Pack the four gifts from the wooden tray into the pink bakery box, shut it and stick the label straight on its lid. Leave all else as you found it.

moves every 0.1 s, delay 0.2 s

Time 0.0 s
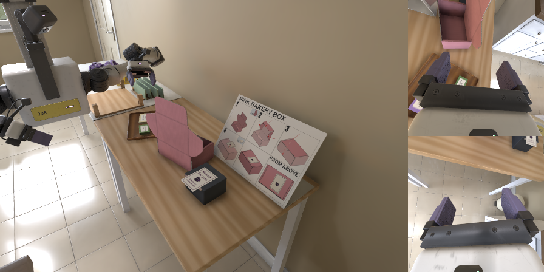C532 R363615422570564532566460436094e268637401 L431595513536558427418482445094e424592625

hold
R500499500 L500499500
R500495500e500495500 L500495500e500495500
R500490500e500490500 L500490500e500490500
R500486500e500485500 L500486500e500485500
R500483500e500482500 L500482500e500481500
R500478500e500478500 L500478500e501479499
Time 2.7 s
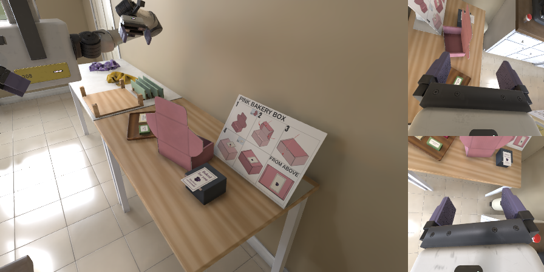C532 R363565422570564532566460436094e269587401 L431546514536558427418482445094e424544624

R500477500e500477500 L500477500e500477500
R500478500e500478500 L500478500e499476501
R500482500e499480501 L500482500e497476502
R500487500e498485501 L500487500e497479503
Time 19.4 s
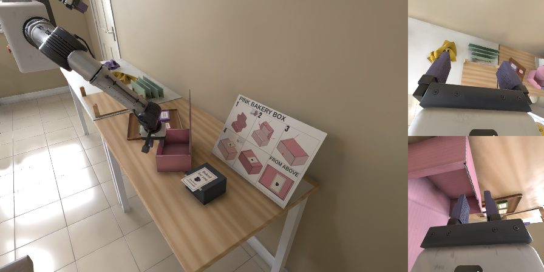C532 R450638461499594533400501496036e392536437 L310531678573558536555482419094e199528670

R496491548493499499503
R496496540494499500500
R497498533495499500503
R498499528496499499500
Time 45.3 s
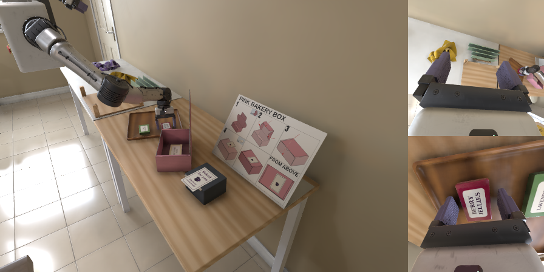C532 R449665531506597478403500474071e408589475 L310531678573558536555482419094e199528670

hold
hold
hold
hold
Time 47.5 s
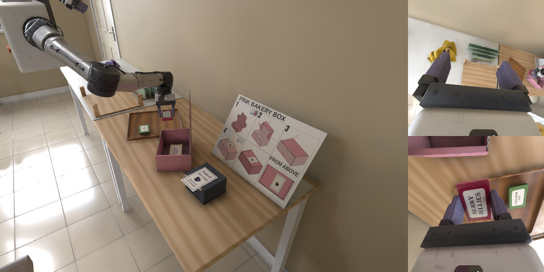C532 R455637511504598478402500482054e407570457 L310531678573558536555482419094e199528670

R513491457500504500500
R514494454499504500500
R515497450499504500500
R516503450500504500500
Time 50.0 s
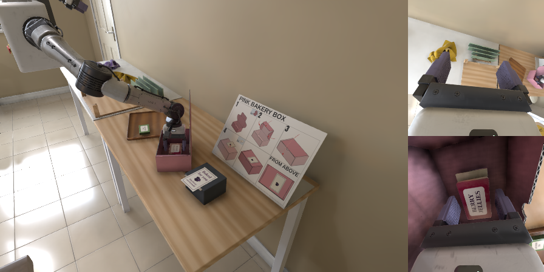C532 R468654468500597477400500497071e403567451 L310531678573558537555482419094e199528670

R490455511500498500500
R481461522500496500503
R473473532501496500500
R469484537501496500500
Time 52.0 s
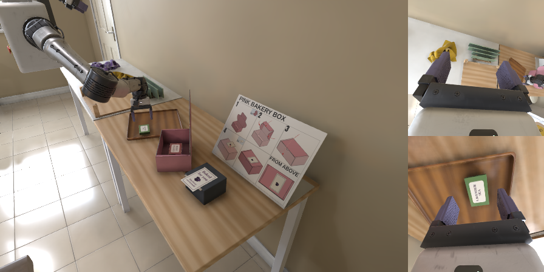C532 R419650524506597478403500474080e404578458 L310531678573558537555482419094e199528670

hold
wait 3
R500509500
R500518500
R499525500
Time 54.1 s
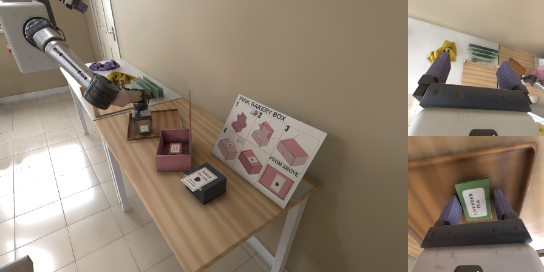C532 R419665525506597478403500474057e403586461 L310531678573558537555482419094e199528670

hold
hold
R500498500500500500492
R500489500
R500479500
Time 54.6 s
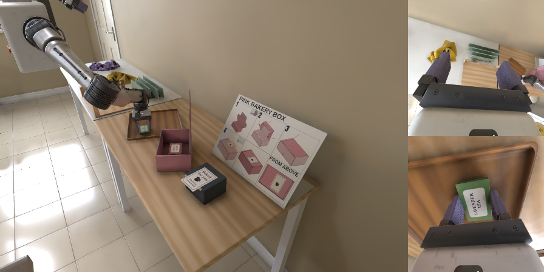C532 R419665525506597478403500474053e403586461 L310531678573558537555482419094e199528670

R501476500
R501479500
R500488500
hold
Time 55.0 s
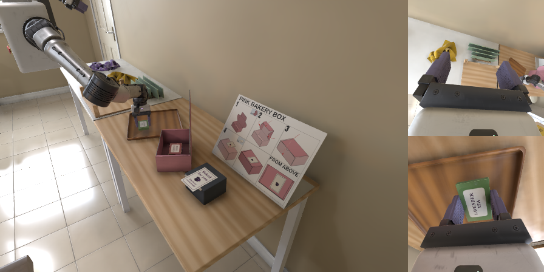C532 R419656525506597478403500474053e404581459 L310531678573558536555482419094e199528670

hold
hold
R503489496500501500500
R508478491500502500500
R518470480500503500500
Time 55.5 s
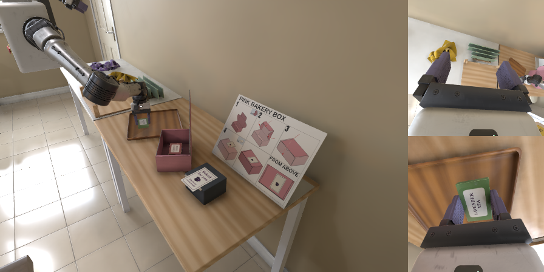C532 R419654524506597478403500474053e404580458 L310531678573558537555482419094e199528670

R526468471500504500500
R530470465500504500500
R532476463500504500500
R530483465500504500500
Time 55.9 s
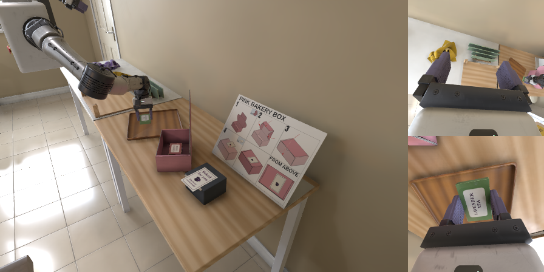C532 R427642515505597478402500479053e403567451 L310531678573558536555482419094e199528670

R526487470500503500500
R521491475500503500500
R518494478
R519495478500502500500
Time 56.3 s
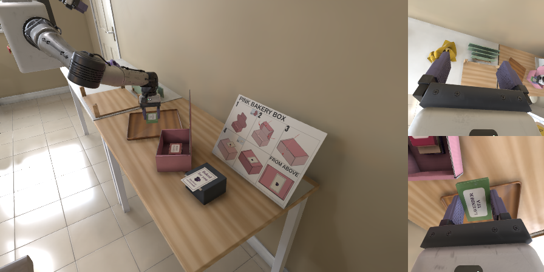C532 R439635501503597478401500484053e401557445 L310531678573558536555482419094e199528670

R521495476500503500500
R527496470500503499500
R531498463500504499500
R535502458499504500500
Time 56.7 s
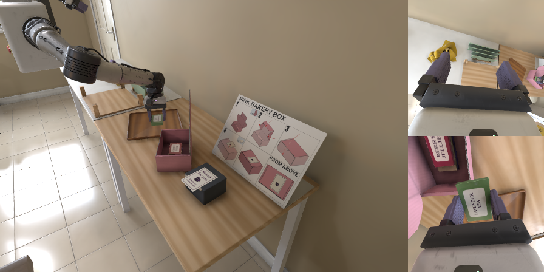C532 R450633489502598478401500488053e400553443 L310531678573558536555482419094e199528670

R535509459499504500500
R531522465500504500500
R524534472500504499500
R514540484
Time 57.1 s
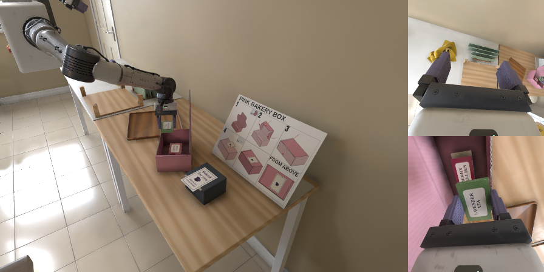C532 R463635474501597478400500494053e401556445 L310531678573558536555482419094e199528670

R505539495
R500530500
R499520501500500500518
R500510501
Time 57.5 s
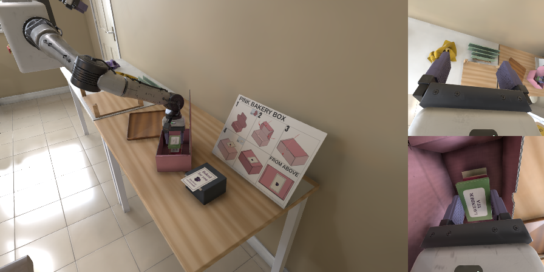C532 R468651468501597478400500496053e402566450 L310531678573558537555482419094e199528670

hold
hold
hold
hold
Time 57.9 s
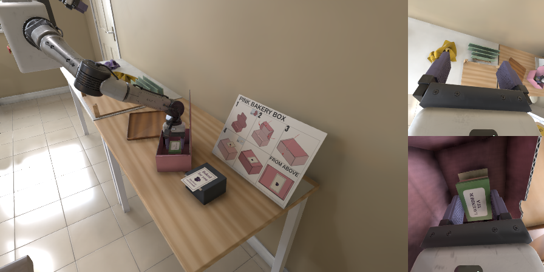C532 R468655468501598478400500497068e403568451 L310531678573558536555482419094e199528670

hold
hold
R500488500
R500475501
R500461504501500498500
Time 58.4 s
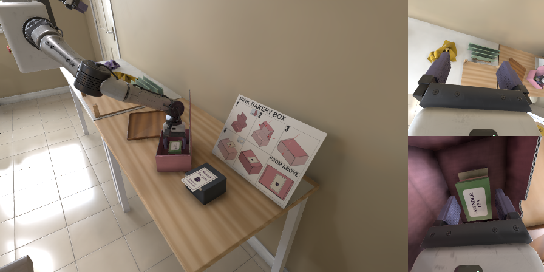C532 R468654468501598478400500496071e403567450 L310531678573558537555482419094e199528670

R498454512502500497500
R496458528504499495500
R494469543506498494500
R492480550507498493500
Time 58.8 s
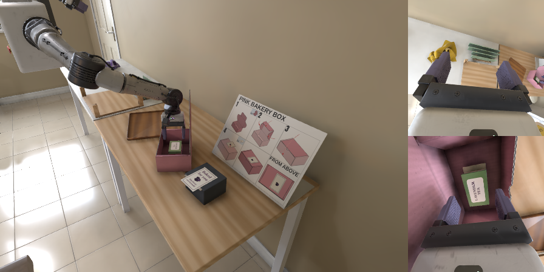C532 R467635474506598481400505496071e401556445 L311531678573558536555482419094e199528670

R492487549507498493500
R493492543505499495500
R495495537504499496500
R496497533504499496500
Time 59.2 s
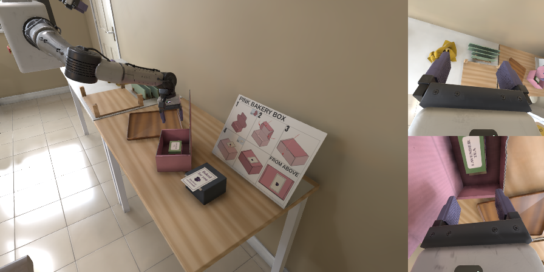C532 R464629492515598489401514494071e401556445 L310531678573558537555482419094e199528670

R495498530504499496500e505503506
R495498528504499496500e505503506
R496498527504499496500e504509507
R496499526503499497500e504510507
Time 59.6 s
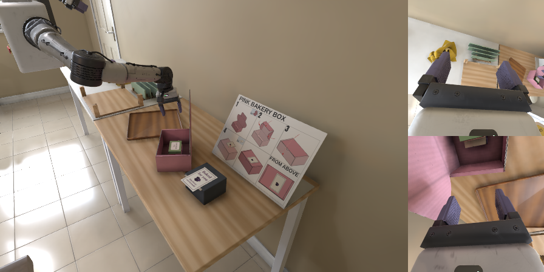C532 R462628506521598494402520494071e403559448 L310531678573558537555482419094e199528670

R496499525503499497500e504509507
R496499526503499497500
R496500525503499497500
R496500527503499496500
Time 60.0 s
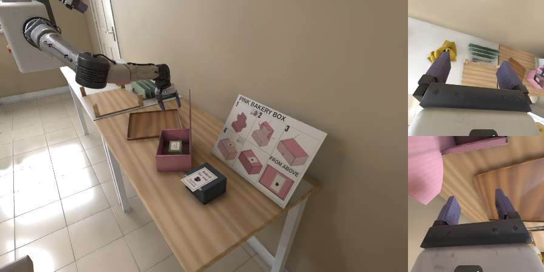C532 R460627517526597499404526494071e405563451 L310531678573558537555482419094e199528670

R496499527503499496500
R496500527503499496500
R496500528503499496500
R495500529504499496500
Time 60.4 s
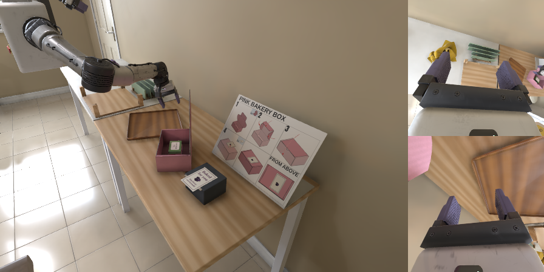C532 R459627528531595504405531494071e407568456 L310531678573558537555482419094e199528670

R495501529504499497500
R495501528503499497500
R496501528503499496500
R496500526503499496500
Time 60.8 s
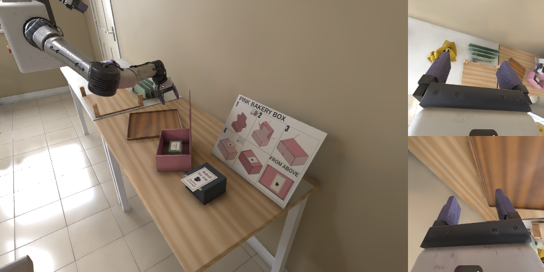C532 R457627540536593509407536494071e409574462 L310531678573558537555482419094e199528670

R496500521503500497500
R498500512
R500501504
hold
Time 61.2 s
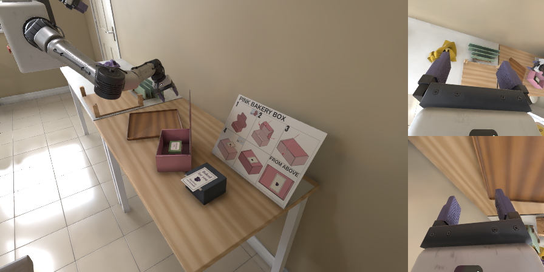C532 R455627550540591513409541495071e410579467 L310531678573558537555482419094e199528670

hold
hold
B500497495
B499492486
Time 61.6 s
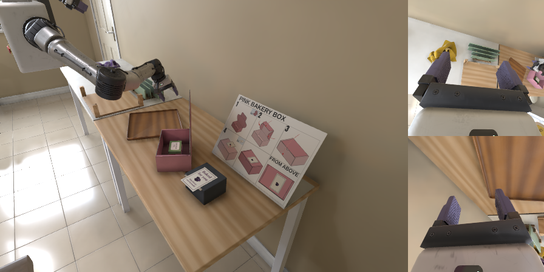C532 R455627551540591513409541495071e410579467 L310531678573558537555482419094e199528670

B499486475
B500479464
B500474454
B500469445
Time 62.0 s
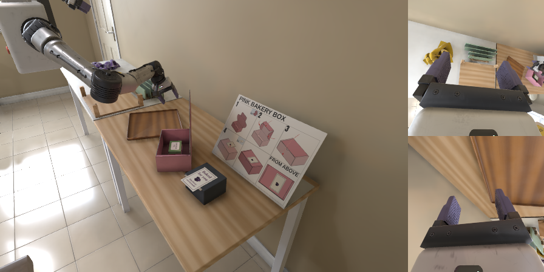C532 R458628536541591511409541501071e408579455 L322531672575558532550482415094e210528672

B502464438
B505459432
B507456426
B509454422
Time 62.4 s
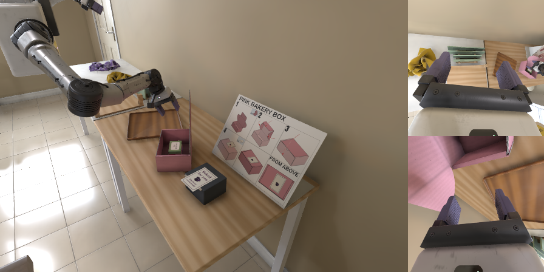C532 R462628494542591503410541518071e398579424 L352531653579558518534482408094e243528673

B512454420
B515454419
B518455419
B520457421
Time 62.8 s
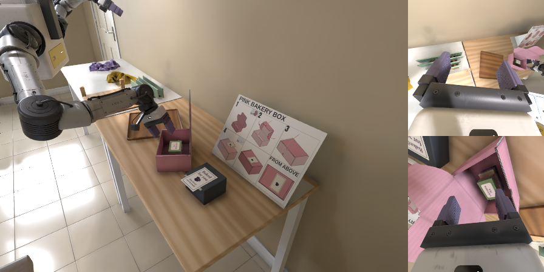C532 R459627441542591493417541538071e381579388 L390531621581558499511482402094e288528666

B521461424
B522465429
B522470436
B520475443
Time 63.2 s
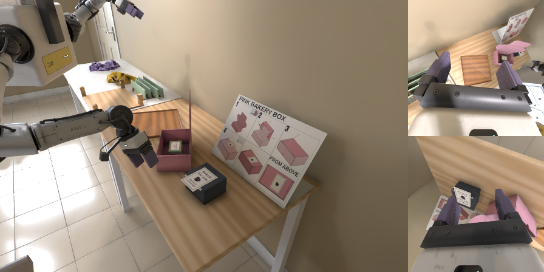C532 R449627395539591484428541556071e361579361 L423531586579558480489482402094e333528653

B517479451
B515484460
B510490470
R501500502 B504496481
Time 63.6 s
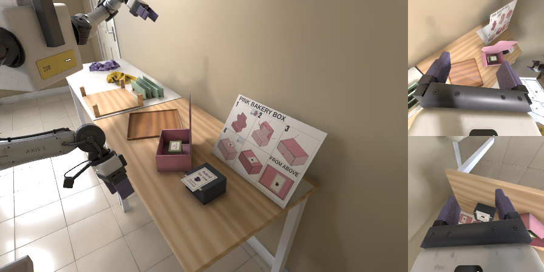C532 R439627367536591478437541566071e346579347 L441532560575558469474482405094e363528640

hold
hold
hold
hold
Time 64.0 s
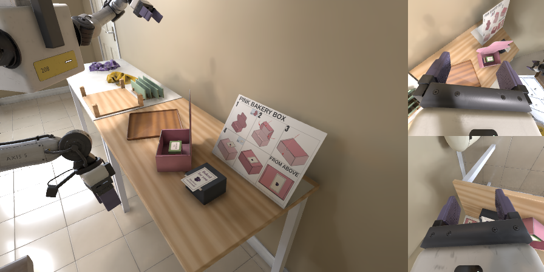C532 R435628364535591477439541568071e342579346 L444531556574558466471482406094e368528638

hold
hold
R506496508501497502497 L507502499496497505500
R513493515501494504496 L514505498491494509495
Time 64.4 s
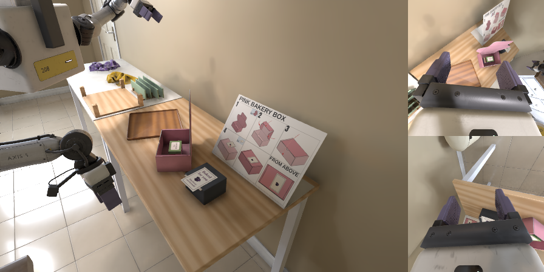C532 R435627363535591477439541568071e342579346 L444531556574558466471482406094e368528638

R518490519502493504500 L518508496489493512500
R516491520502493504500 L517511494489492513493
R515491520502493504500 L515515492489492513500
R517491520502493504496 L514517491489491513496
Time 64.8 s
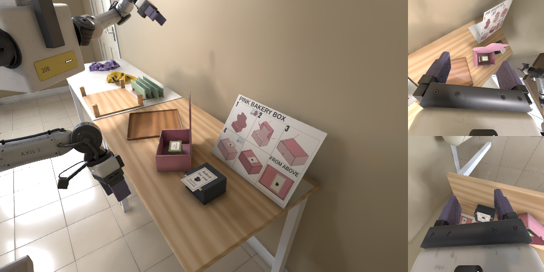C532 R441624371532593483431536563067e351581348 L450534554567564464485465408087e381536636

R517491521502493504500 L512518490489491513500
R516491520502493504500 L511519489490491513500
R515491519502492504500 L511521488491490513500
R515492518503493504496 L511522487491490513495
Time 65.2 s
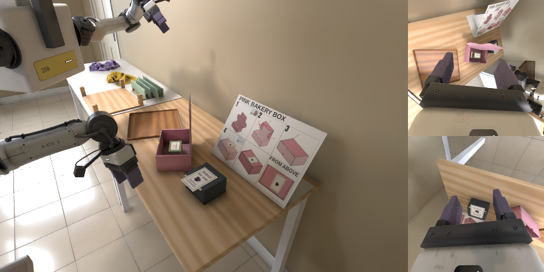C532 R448620379528595488423529556063e361582352 L456542550559571462505449414083e393545632

R515492518503493504500 L510521488491490513500
R515493518502493503500 L509522488491490514496
R515493519502493503500 L509522487492489514500
R515492520503493503496 L510523487492489514500
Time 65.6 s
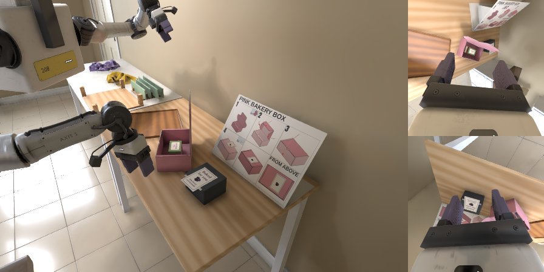C532 R455617387523597495415523548059e370582356 L460551545550576460528441424074e402553627

R516492520503493503500 L510523487493489513500
R517492521503493503500 L510525487493489514494
R517492521503492503500 L510525486493489514500
R516493520503492503496 L510525485494489514497
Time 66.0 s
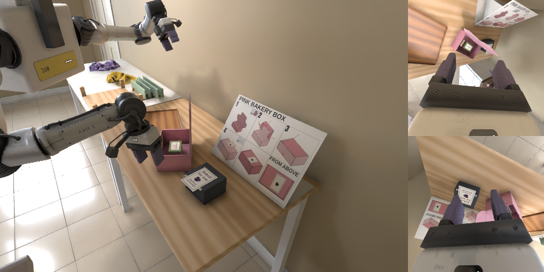C532 R462613397518598502409516538055e379582362 L465563538539582458555443439068e410561621

R515494520503493503500 L510526485495488514500
R516494521503493503500 L510527485495488514496
R519493524503491503500 L510528484495488514500
R522493528504490503494 L511528484496488514495
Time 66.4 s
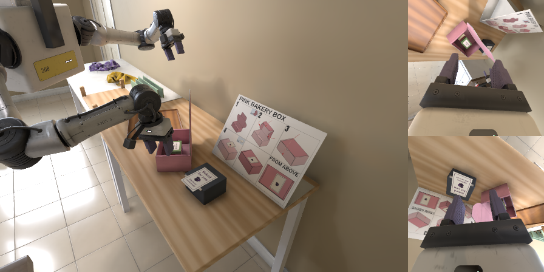C532 R468611404514599507405511530051e388580369 L469573533530585458573451453061e416568615

R526494535506488503500 L512529483497488514500
R529496540507486504496 L512530483497487513496
R529502542507485504500 L512532482497487514500
R526509539507486503500 L513533482497487514495
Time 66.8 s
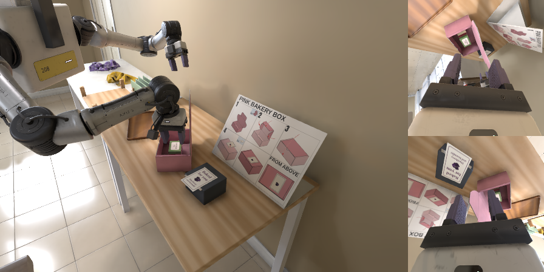C532 R479608419506598517401504513041e401577382 L474585525520588457589465470052e421576607

R517513528506490502500 L513535480498487514500
R509512516504494501500 L514536480499487514495
R503508506 L514538478499488513500
R501503502500499499500 L514538479499488512500
